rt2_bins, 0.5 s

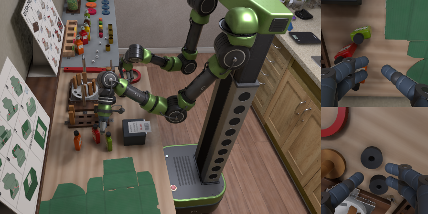R 464 -194 125, 6 -2 -100, -52 85 -5, 32, tips 0 -25 145, 12 24 146, -12 24 147. L 593 237 193, 12 0 -99, 7 100 1, 19, tips 0 19 145, 12 -17 146, -12 -17 146. Base. Camera 550 1103 1170, -17 -70 -69, -98 15 9

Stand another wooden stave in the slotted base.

0 53 127 102 135 137 178 191 128 128 128 128 128 128 128 128 128 128 128 128 128 128 128 214 128 128 128 128 128 128 128 128 128 128 128 128
